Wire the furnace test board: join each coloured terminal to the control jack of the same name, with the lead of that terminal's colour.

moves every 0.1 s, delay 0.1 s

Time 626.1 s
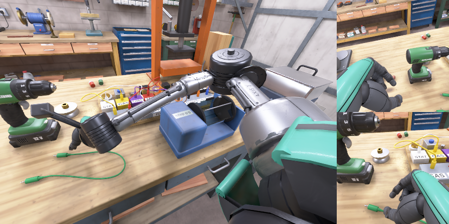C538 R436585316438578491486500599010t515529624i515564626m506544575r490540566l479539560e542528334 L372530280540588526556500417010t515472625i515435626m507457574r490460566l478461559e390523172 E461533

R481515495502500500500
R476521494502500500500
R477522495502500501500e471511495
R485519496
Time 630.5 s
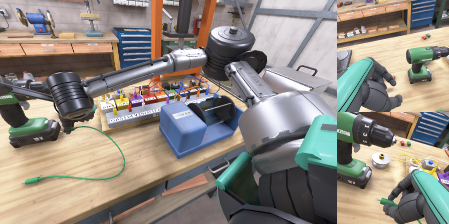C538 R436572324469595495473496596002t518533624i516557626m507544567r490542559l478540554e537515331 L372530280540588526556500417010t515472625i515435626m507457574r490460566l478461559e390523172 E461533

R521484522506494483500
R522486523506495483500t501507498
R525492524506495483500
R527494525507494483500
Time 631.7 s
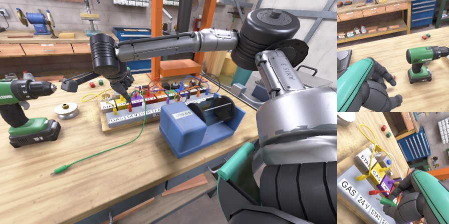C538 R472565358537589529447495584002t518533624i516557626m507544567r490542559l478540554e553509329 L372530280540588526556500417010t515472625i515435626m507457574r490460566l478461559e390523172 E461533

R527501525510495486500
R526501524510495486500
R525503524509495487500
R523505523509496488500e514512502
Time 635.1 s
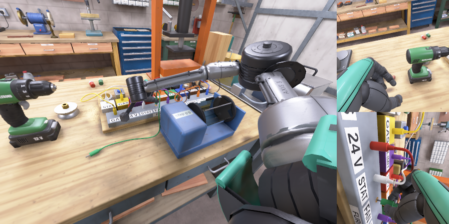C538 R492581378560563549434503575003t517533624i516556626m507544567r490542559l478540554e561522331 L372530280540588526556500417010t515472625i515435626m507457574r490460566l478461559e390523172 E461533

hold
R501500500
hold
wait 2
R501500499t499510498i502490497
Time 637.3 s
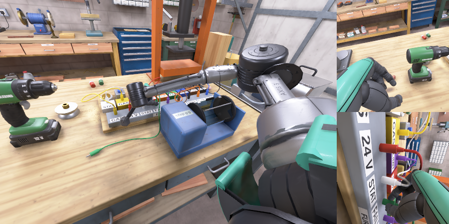C538 R492585377559563550434502575000t515536624i516556626m507545563r490543556l478542551e560524332 L372530280540588526556500417010t515472625i515435626m507457574r490460566l478461559e390523172 E461533

R502497502
R502497501
R502497501
hold
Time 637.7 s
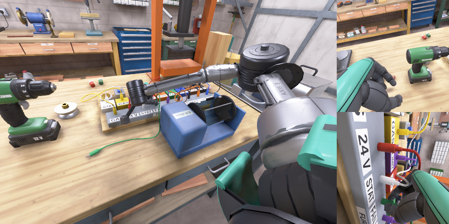C538 R492584377560563549434504575000t517535624i516556626m507545563r490543556l478542551e561524332 L372530280540588526556500417010t515472625i515435626m507457574r490460566l478461559e390523172 E461533

Rt502528488i506470485
Rt501527489
R501499500t500520493i504479491m500500502r500499502l500499501
R501500500t499506498i501496497m500499504r500496504l501499503e498497500
Rt498495500i499508500m500499509r500498508l501498507
R501498500t499494500i499509500m500499505r500499507l501498506
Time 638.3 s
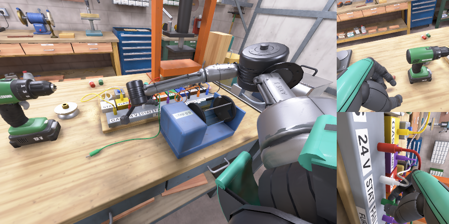C538 R492584377560563549434503575002t516534624i516557625m507544566r490540559l478541553e560523332 L372530280540588526556500417010t515472625i515435626m507457574r490460566l478461559e390523172 E461533

R498490498t499494500i499509500
R494482495t499497500i499506499m499500502r500500502l500500502
R490476491499500501500i500501500l500500501
R489473489498500502500m500500502
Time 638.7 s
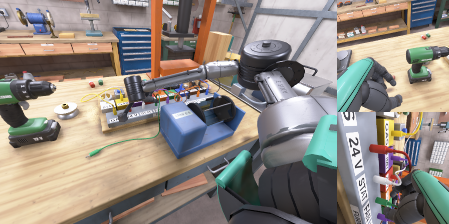C538 R491579376560563549434503575012t515528624i515567625m506543571r490540566l479539559e560522331 L372530280540588526556500417010t515472625i515435626m507457574r490460566l478461559e390523172 E461533

R489473487495500506500t500501500i500498500m500500502
R489474485491501511500m500500502e508489496
R488480482489500513500
R487487480488500514500
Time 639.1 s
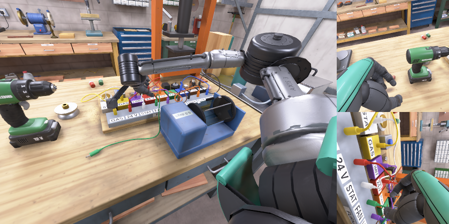C538 R485568368550576541434503575010t515529624i515565625m506543574r490540566l479539559e561517330 L372530280540588526556500417010t515472625i515435626m507457574r490460566l478461559e390523172 E461533

R487493479488500514500
R486494479488500514500
R486496479488500514500
R486497479488500514500
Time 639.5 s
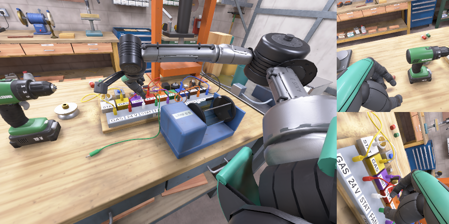C538 R478566359532591526433502574010t515529624i515565625m506543574r490540566l479539559e565518330 L372530280540588526556500417010t515472625i515435626m507457574r490460566l478461559e390523172 E461533

R486498478488500514500
R486499478488500514500
R486500478488500514500
R486501479488500513500
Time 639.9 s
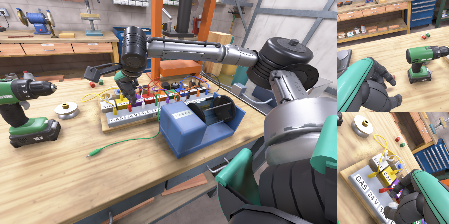C538 R471566348512599509433501574010t515529624i515565625m506543574r490540566l479539559e568521329 L372530280540588526556500417010t515472625i515435626m507457574r490460566l478461559e390523172 E461533

R487502479488500513500e508503498
R488504480488500514500
R488506481488500514500
R489509482488499514500
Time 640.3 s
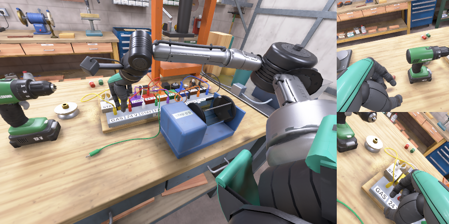C538 R464567339492599491432501574010t515529624i515565625m506543574r490540566l479539559e571523329 L372530280540588526556500417010t515472625i515435626m507457574r490460566l478461559e390523172 E461533

R490512484488499514500
R491515485487500514500
R492519488487500514500
R494523490488500514500
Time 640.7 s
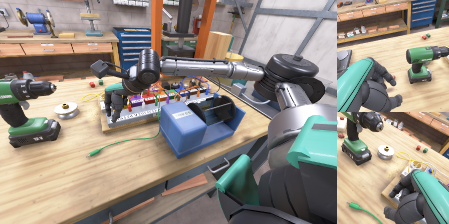C538 R459574332472592473432501573010t515529624i515565625m506543574r490540566l479539559e576529327 L372530280540588526556500417010t515472625i515435626m507457574r490460566l478461559e390523172 E461533

R496525491489499513500
R496525492489499512500
R497520495491500510500
R498514496494500507500
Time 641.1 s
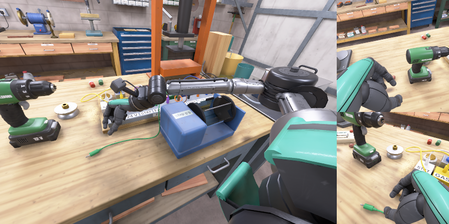C538 R457583328457581459431500572010t515529624i515565625m506543574r490540566l479539559e579535326 L372530280540588526556500417010t515472625i515435626m507457574r490460566l478461559e390523172 E461533

R499507498
R500502499499500501500
hold
hold
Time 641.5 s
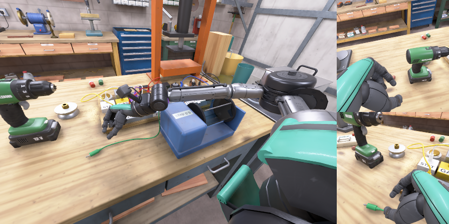C538 R456585327455578457431500572010t515529624i515565625m506543574r490540566l479539559e580536326 L372530280540588526556500417010t515472625i515435626m507457574r490460566l478461559e390523172 E461533

R493507493501500500500
R486514485502500501500e486503507
R481520479502499502500e480505509
R481521479
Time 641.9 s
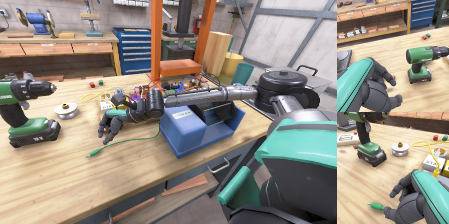C538 R451591322454578458431497572010t515529624i515565625m506543574r490540566l479539559e574537328 L372530280540588526556500417010t515472625i515435626m507457574r490460566l478461559e390523172 E461533

R487521486
R494517494
R499512498
R500508500
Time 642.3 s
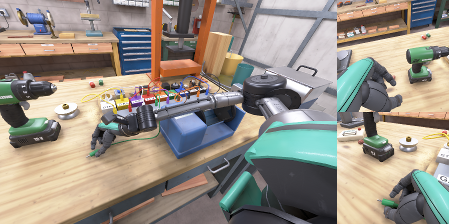C538 R448598318454578458430497572010t515529624i515565625m506543574r490540566l479539559e570541330 L372530280540588526556500417010t515472625i515435626m507457574r490460566l478461559e390523172 E461533

hold
R500505500t498499500
Rt497499500
Rt498504499i501496499m500500499r500500499l500500499
Rt498508498i501492498m500500497r500500497l501500497
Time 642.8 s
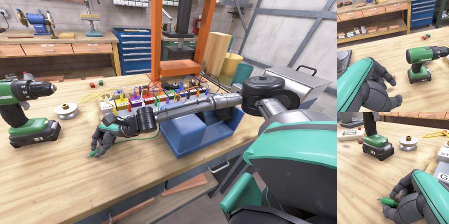C538 R447598318453578458430497572009t518530624i515565625m506543574r490540566l479539559e569542330 L372530280540588526556500417010t515472625i515435626m507457574r490460566l478461559e390523172 E461533

Rt498510498i501490498
Rm500500497r500500497l501501497
R500498501t498507498i501494498m500500497r500500497
R500492500i501494498m500500497l500500498
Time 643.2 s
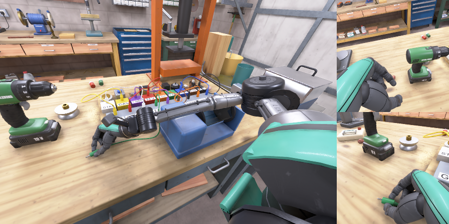C538 R447599318453578458430497572001t518535623i516559624m506543571r490540563l479540556e569542330 L372530280540588526556500417010t515472625i515435626m507457574r490460566l478461559e390523172 E461533

R500487500t499506499i501495499m500500497r500500497l500500498
R501485500t500502500i500498500m500500497l500500498
R501485500t500501500i500499500r500501498l500501498
R500487500t500502499i500497499m500501499r500502499l500501500
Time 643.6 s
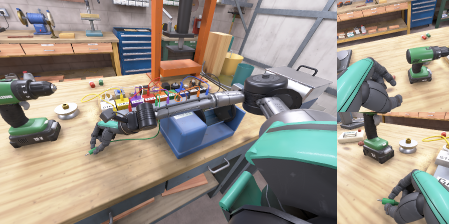C538 R448594318454578458431497572001t516535624i516559625m506543567r490540559l479540553e570540330 L372530280540588526556500417010t515472625i515435626m507457574r490460566l478461559e390523172 E461533

R500492500m500501500
Rt501503499r500501501
Ri500498500m500500501
hold
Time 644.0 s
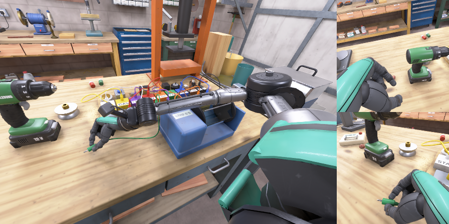C538 R448591318454578458431497572002t517534623i516559624m507544566r490542559l478541553e571539330 L372530280540588526556500417010t515472625i515435626m507457574r490460566l478461559e390523172 E461533

Rl500499501
Ri500497499
R499500500
R499500501t501503500
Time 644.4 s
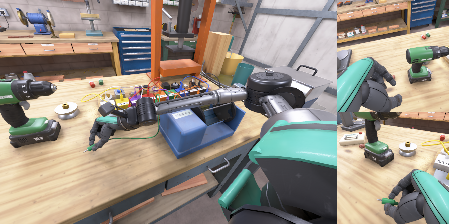C538 R448591318454578458430497572002t517535623i516559625m507544566r490542559l478540554e571539330 L372530280540588526556500417010t515472625i515435626m507457574r490460566l478461559e390523172 E461533

hold
R500499500
hold
Rt500504499i500497499
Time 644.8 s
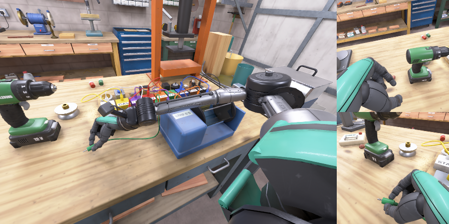C538 R447591318454578458430497572002t518535624i516559625m507544566r490542559l478540554e571539330 L372530280540588526556500417010t515472625i515435626m507457574r490460566l478461559e390523172 E461533

R500493502502500499500
R501482506504500497500
R502469510506500494500e499480501
R502458514508500491500
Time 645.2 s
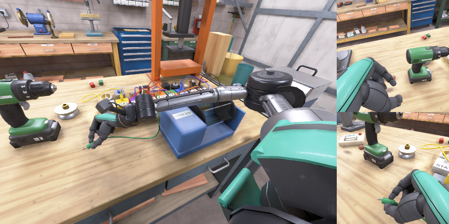C538 R448586320456581461430496572002t517535624i516559625m507544566r490542559l478540554e570534330 L372530280540588526556500417010t515472625i515435626m507457574r490460566l478461559e390523172 E461533

R503451516510500489500i500496499
R504447518511500488500t501505499i501495499l501501499
R507450521511500488500t501506498i501494498m500500499r500500499
R510454526512500487500t501507498i501492498m500501498r500501498l500501498e491474498
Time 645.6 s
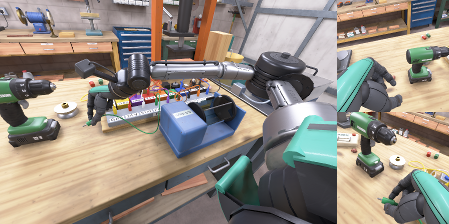C538 R450564328470592475430497571001t518535624i516559625m507544566r490542559l479541554e567524330 L372529280540588526556500417010t515472625i515435626m507457574r490460566l478461559e390522172 E461533

R514461532512500487500t500508497i501492497m500501498
R519468537512500487500t500509497i501491497m500501498r499501498l500501498
R523477540512500487500t500506498i501495498
R526484542512501488500t500505499i500496499
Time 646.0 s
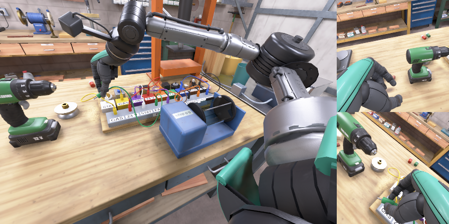C538 R458549343488599492429498571001t518536624i516558625m507545564r490543557l478542551e566517329 L372530280540588526556500417010t515472625i515435626m507457574r490460566l478461559e390523172 E461533

R527489544511501489500t500506498i500495498l500499500
R527491544511500489500t500507498i501493498e503496498
R527492544511500488500t500508497i501492497e503496498
R528492544511500488500t500509497i501491497m500500499e503496498
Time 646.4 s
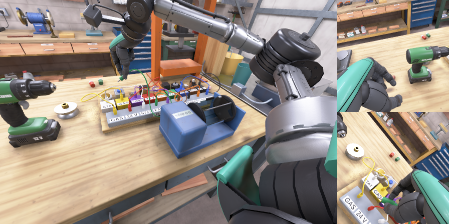C538 R470545363505600508429498571001t518536624i516558625m507545564r489543556l478541551e567516328 L372530280540588526556500417010t515472625i515435626m507457574r490460566l478461559e390523172 E461533

R528493544511500488500r500500499l500501500
R528492543512500489500
R528495542512500489500
R528500542512500488500
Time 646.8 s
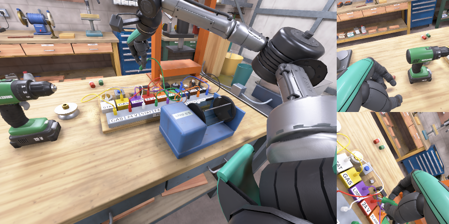C538 R481542380520595522429499570001t518536624i516558624m507545563r490543556l477542551e568516328 L372530280540588526556500417010t515472625i515435626m507457574r490460566l478461559e390523172 E461533

R528507539512500488500e505503499
R528515535512500488500e507505499
R526522530511500489500e509509499
R524529525511500489500e509510499
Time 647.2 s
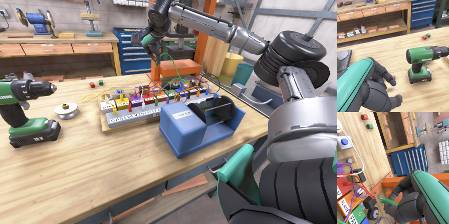C538 R495546400538584539429499570001t518536624i516558624m507545563r490543556l477542551e571518328 L372530280540588526556500417010t515472625i515435626m507457574r490460566l478461559e390523172 E461533

R522534521510500490500t501507498i501493498
R520535517510500491500t500504499i500497499
R519536515509500491500t500503499i500498499m500499502r500500501l501499501
R518536513508499492500m500499503r500499502l501499502
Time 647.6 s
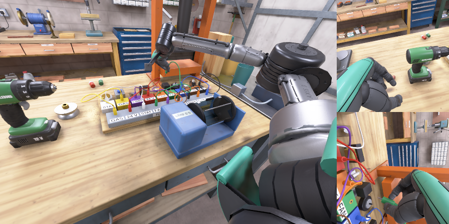C538 R505559409550571551429499570002t518535624i516559625m507545563r490543556l477542551e574524327 L372530280540588526556500417010t515472625i515435626m507457574r490460566l478461559e390523172 E461533

R513533510506499494500i500497499r500499503
R506529505m500500502
R502525502
R501522500
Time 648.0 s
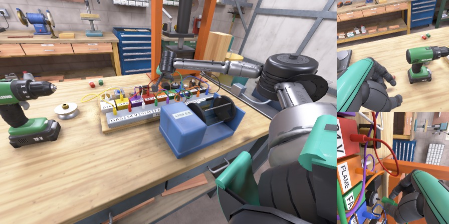C538 R510573413554563556428500570001t518536624i516560625m507544566r490542559l478541553e574528328 L372530280540588526556500417010t515472625i515435626m507457574r490460566l478461559e390523172 E461533

R500516499t497503499l501499501
R500507499
hold
R500499500
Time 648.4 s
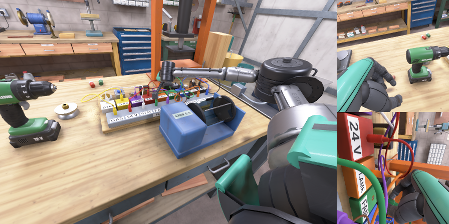C538 R510579413554563556428500570001t516536624i516560625m507544566r490542559l479540554e574529328 L372530280540588526556500417010t515472625i515435626m507457574r490460566l478461559e390523172 E461533

hold
R500500500
R501502501
R501505501e498499501
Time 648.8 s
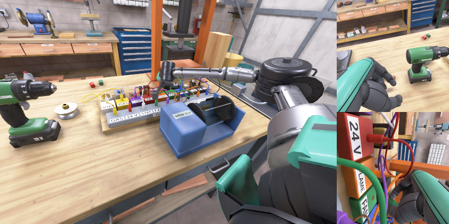C538 R510579413554564556428500570001t516536624i516560625m507544566r490542559l479540554e574529328 L372530280540588526556500417010t515472625i515435626m507457574r490460566l478461559e390523172 E461533

R501508500e497497501
R499507499e498501501
R498504499e498501501
hold
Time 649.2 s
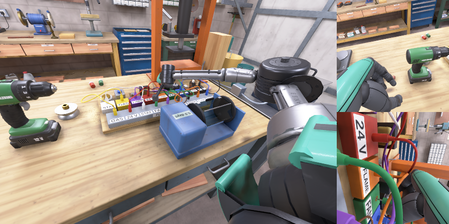C538 R510582413554563556428500570001t516536624i516560625m507544566r490542559l479540554e573529329 L372530280540588526556500417010t515472625i515435626m507457574r490460566l478461559e390523172 E461533

R499499499i501496499
hold
hold
hold
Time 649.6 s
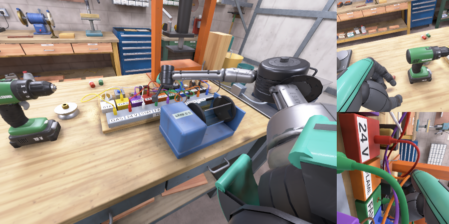C538 R510582413554563556428500570001t516536624i516560625m507544566r490542559l479540554e573529328 L372530280540588526556500417010t515472625i515435626m507457574r490460566l478461559e390523172 E461533

R500500499t500506498i501492498
R500500498t500510497i501489497m500500499r500500499l500501499
R500502498m500500498r500501498l500501498
R501505498t500510497i502489496m500500497
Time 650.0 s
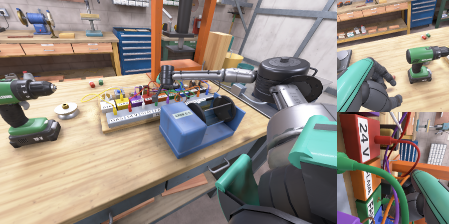C538 R510582412554563556428500570000t516536623i516559625m507544566r490542559l478540554e573529328 L372530280540588526556500417010t515472625i515435626m507457574r490460566l478461559e390523172 E461533

R501507498t500510497r500501498l500501498
R502509499t500513496i502486495m500501499
R503510500t501516494i503484494
R504512500t502519493i503482493r500500499
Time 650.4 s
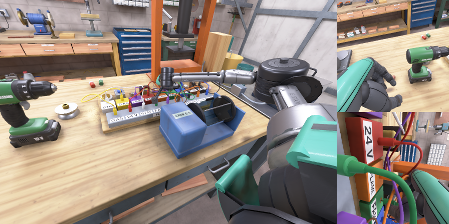C538 R509583412553564556428499570000t515537623i516558625m507545563r490543557l478542551e574530329 L372530280540588526556500417010t515472625i515435626m507457574r490460566l478461559e390523173 E461533

R504513500t504521492i504479491
R504512501t503515494
R505510501t502509497i502489496r500500501l501500501
R505508502t501494502i499507502m499498511r500497510l501497509
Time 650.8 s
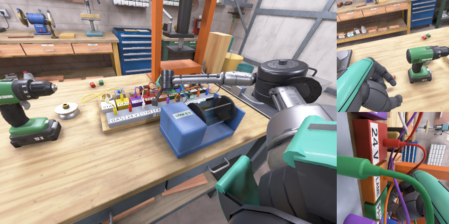C538 R509586411552564556428498569000t515543622i517553623m507545563r490543556l478542551e574531329 L372530280540588526556500417010t515472625i515435626m507457574r490460566l478461559e390523173 E461533

R504505503t501498502
R503501504t500499502r500499507
R501497504
R500494503t500502501
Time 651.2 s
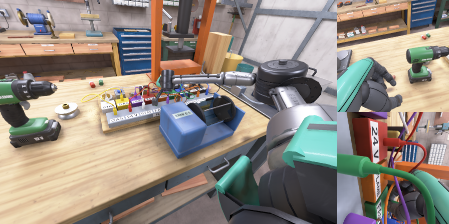C538 R509585412553565555428499570000t515541624i516559625m506543574r490540566l479539560e573530329 L372530280540588526556500417010t515472625i515435626m507457574r490460566l478461559e390523172 E461533

Rt500506498i501493498m500500499r500500499l500500499
Rt500507497m500500498r500500498l500501498
Rm500500497r500500497
Ri501495499m500500497r500500497l501500497
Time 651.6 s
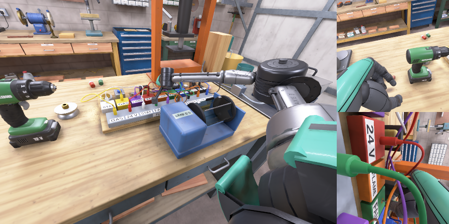C538 R510584412554564555428500570000t516544624i516556624m506543573r490540565l478539559e573530329 L372530280540588526556500417010t515472625i515435626m507457574r490460566l478461559e390523172 E461533

Rt500505498l501500498
Rt499500499i500498499l500500499
Rt499492500i499504500m500500502r500500502l500500502
Rt499487501i499509501
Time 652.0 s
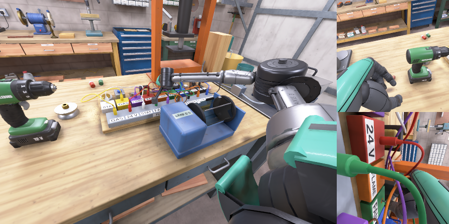C538 R510584412554563555428500570000t516542623i517555624m506543570r490540562l479539556e573530329 L372530280540588526556500417010t515472625i515435626m507457574r490460566l478461559e390523172 E461533

Rt499488501i498509501m500500502r500500502
Ri499507501m500500502r500500502l500500502
Ri500502500
hold
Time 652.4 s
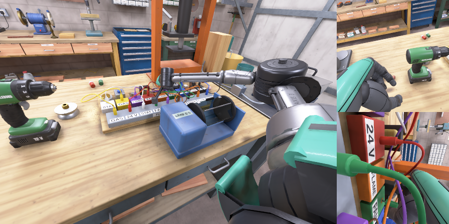C538 R510584412554564556428500570009t515530624i515564625m506543573r490540565l479539559e573530329 L372530280540588526556500417010t515472625i515435626m507457574r490460566l478461559e390523172 E461533

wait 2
R500499500i499500500
R500497500497500504500
R501495501493500508500
R503494502491500511500
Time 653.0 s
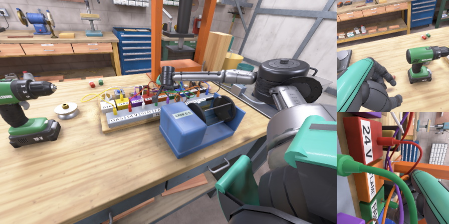C538 R509583412550569552428499570009t515529624i515564625m506544574r490540566l478539560e575530328 L372530280540588526556500417010t515472625i515435626m507457574r490460566l478461559e390523172 E461533

R503493502490500513500
R502492503489500513500
R502493503489500513500
R502494502490499513500
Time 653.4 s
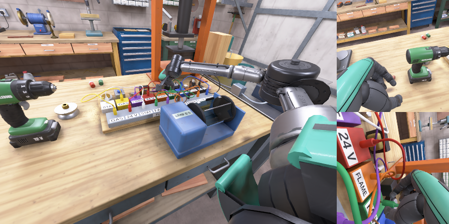C538 R510581413535585540429497570010t515529624i515564625m506544574r490540566l478539560e578530326 L372530280540588526556500417010t515472625i515435626m507457574r490460566l478461559e390523172 E461533

R503493502490499513500
R503493503489499513500
R503494503489499513500e504496498
R502495502491499512500
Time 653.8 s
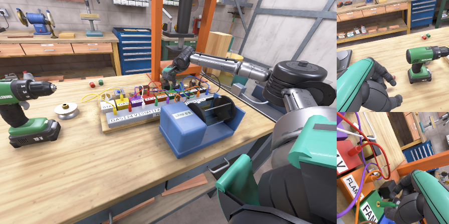C538 R510579413517595526428494570010t515529624i515564625m506544574r490540566l478539560e580529325 L372530280540588526556500417010t515472625i515435626m507457574r490460566l478461559e390523172 E461533

R502495502493500510500
R501497501496500506500
hold
hold
